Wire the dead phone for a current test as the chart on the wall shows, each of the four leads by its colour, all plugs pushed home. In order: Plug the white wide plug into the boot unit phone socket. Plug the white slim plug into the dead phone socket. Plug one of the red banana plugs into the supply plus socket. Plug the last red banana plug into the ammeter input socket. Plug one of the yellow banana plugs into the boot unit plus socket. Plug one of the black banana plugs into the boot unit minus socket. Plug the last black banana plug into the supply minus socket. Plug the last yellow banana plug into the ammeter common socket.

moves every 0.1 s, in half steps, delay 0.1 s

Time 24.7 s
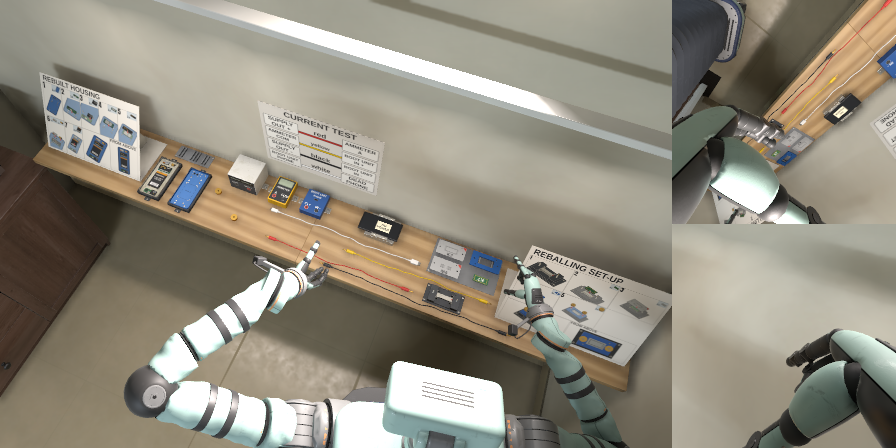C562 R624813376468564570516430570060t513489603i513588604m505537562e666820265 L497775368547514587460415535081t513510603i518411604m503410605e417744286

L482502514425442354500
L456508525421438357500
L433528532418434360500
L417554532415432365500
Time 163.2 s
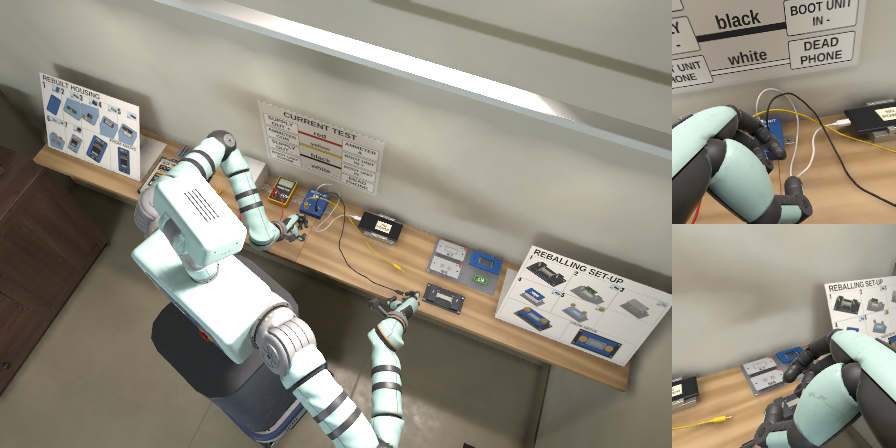C562 R551834367484573567595494530014t514521590i514558592m506536563e528790258 L483867434559580492487499401011t514477591i515444592m505464563e425795467

B523451453
B524447449
B524448449
B522452453
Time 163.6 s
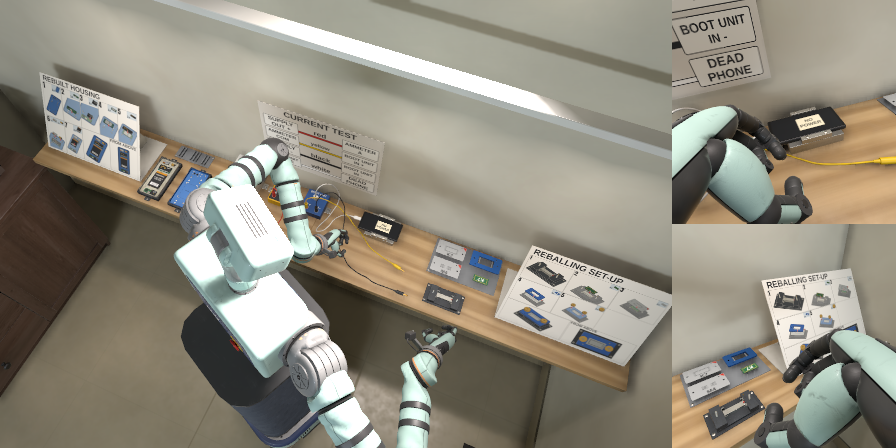C562 R578836342492572569599495516014t514521590i514558592m506536563e535790239 L519867418556581484473500404011t514477591i515444592m505464563e463795459

B519459460
B515469470
B510480481
B504492492
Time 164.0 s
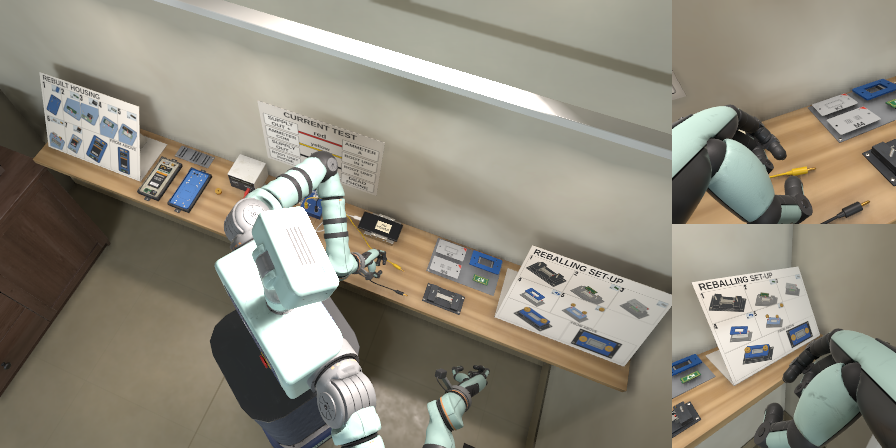C562 R595836317501572569600495503014t514521590i514558592m506536563e540790220 L546867400554581477461500408011t514477591i515444592m505464563e497795449

hold
hold
hold
hold
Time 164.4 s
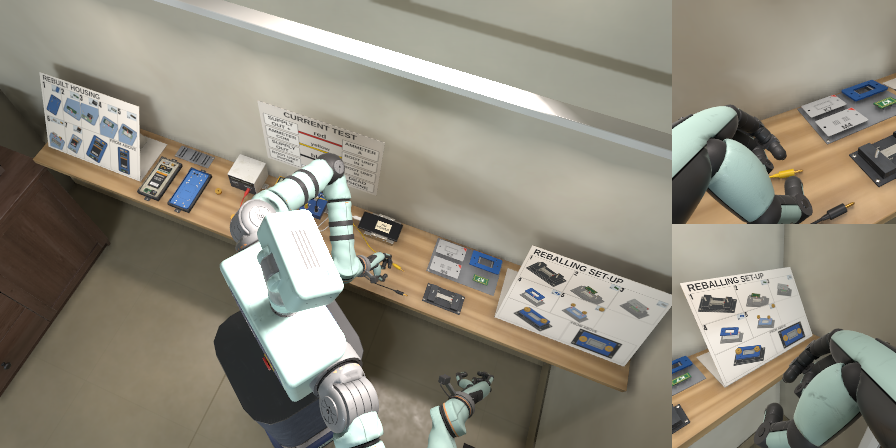C562 R594835316502572569600495503014t514521590i514558592m506536563e540790219 L546867400554581476460500408011t514477591i515444592m505464563e498795448

hold
hold
hold
hold
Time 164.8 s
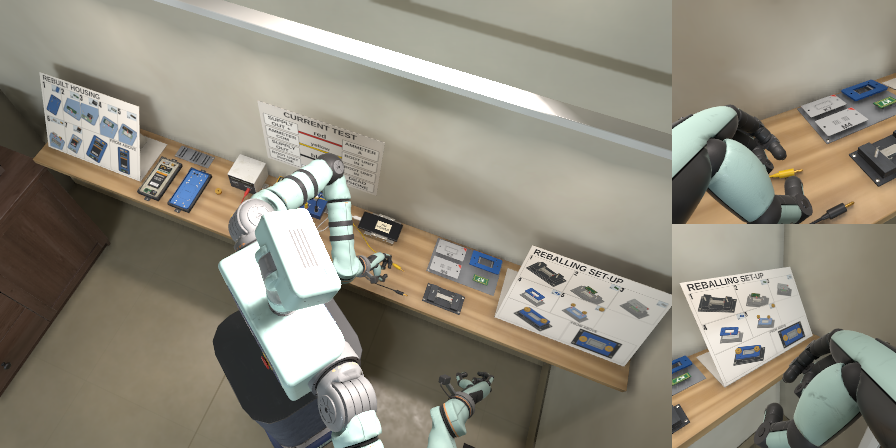C562 R595836316502572569600495503014t514521590i514558592m506536563e540790219 L547867399553581477460500408011t514477591i515444592m505464563e499795448

hold
L511530496
L529564490
L532580489
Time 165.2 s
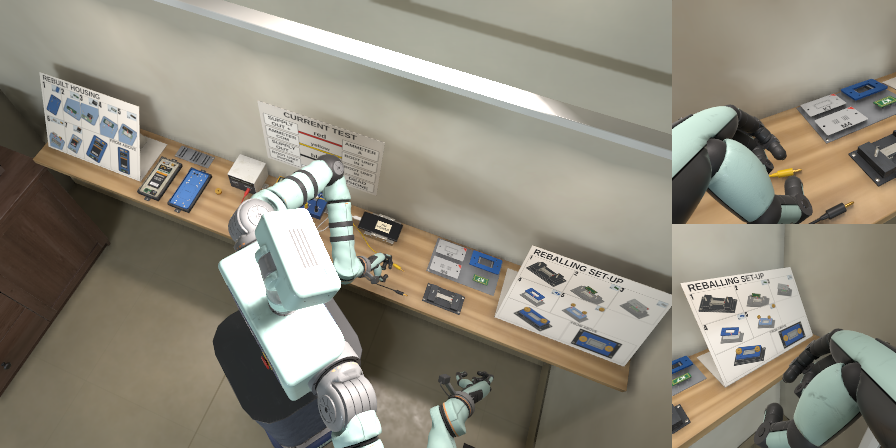C562 R595836316502572569600495503014t514521590i514558592m506536563e540790220 L548870399554581476460500408011t514477591i515444592m505464563e499798447

L529586490500498500500e500564461
L521582492e500558459
L515572495500500498500e495552464
L510554498
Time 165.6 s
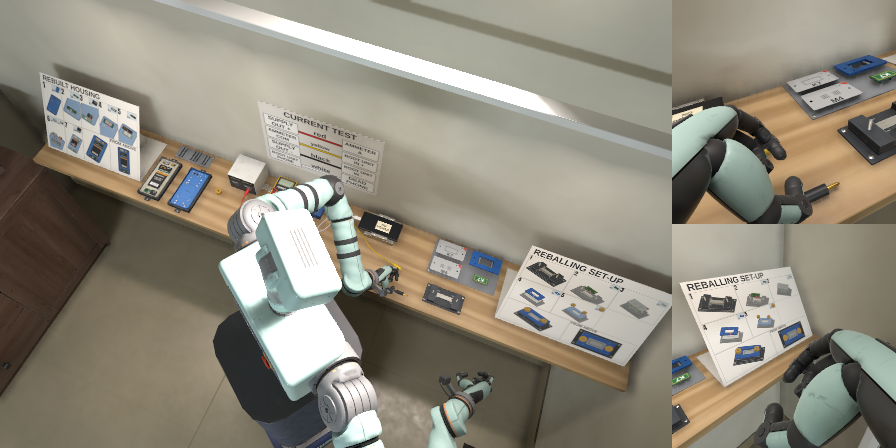C562 R595836316502572569600495503014t514521590i514558592m506536563e540790220 L556891396554581477461500408011t514477591i515444592m505464563e498814437

L505542497
L504532497
L502524500500498500500
L502518500
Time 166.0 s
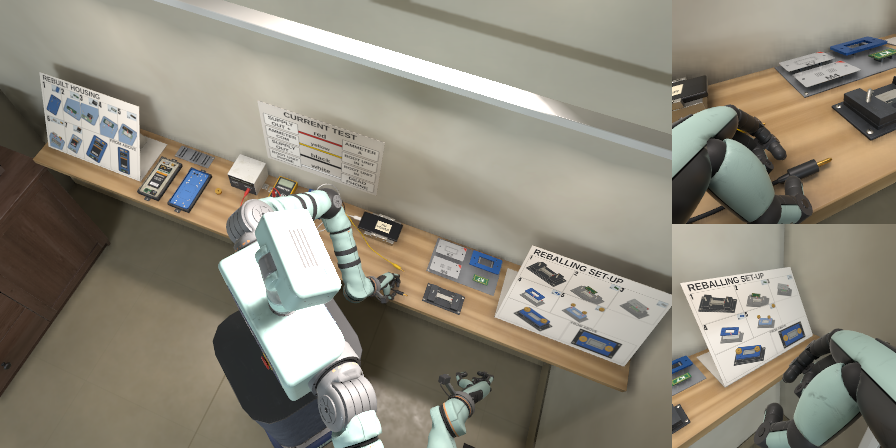C562 R595836316502572569600495503014t514521590i514558592m506536563e540790219 L558900396554581477461500408011t514477591i515444592m505464563e497819433

L500514498
hold
L498500500
Lt499501500
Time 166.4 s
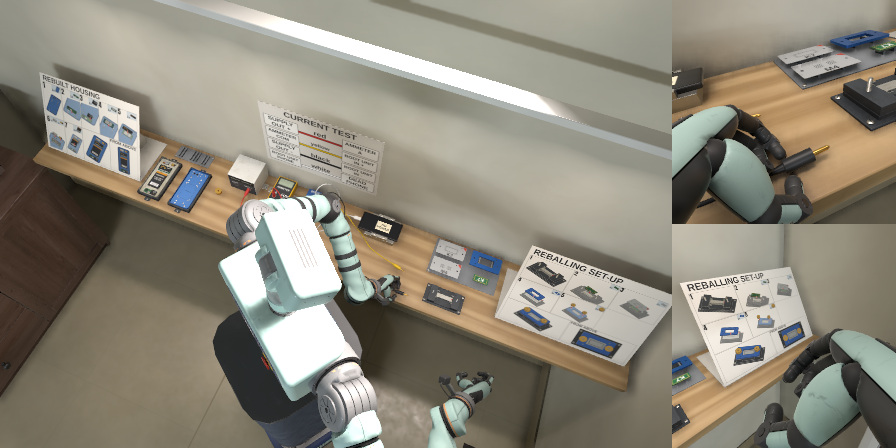C562 R595836316502572569600495503014t514521590i514558592m506536563e540790220 L558903395554581477462500408011t515477590i515444591m505464563e496822431

hold
Lt500498500i500502500
L500500500t500496500i500505500
L502500500
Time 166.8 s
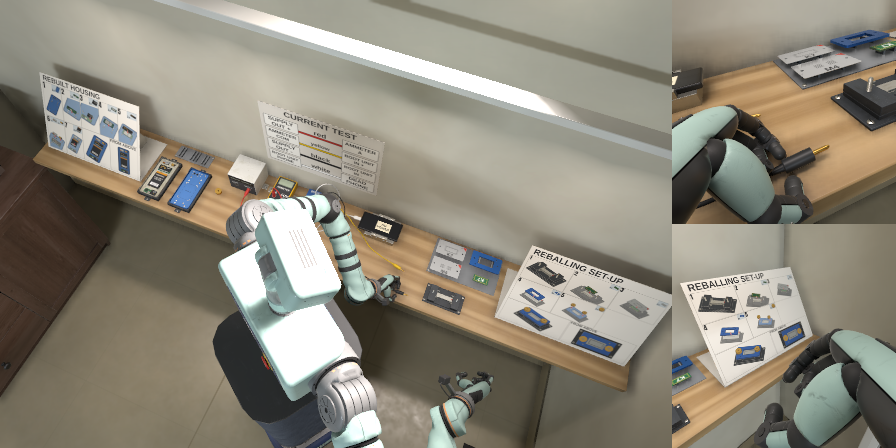C562 R595836316502572569600495503014t514521590i514558592m506536563e540790219 L558903395554581477462500408010t515477590i515445591m505464563e496822431

L502500500i500504500
Lt499498501i500504501
L496494501i500504501
L494486501t499498500i500504500
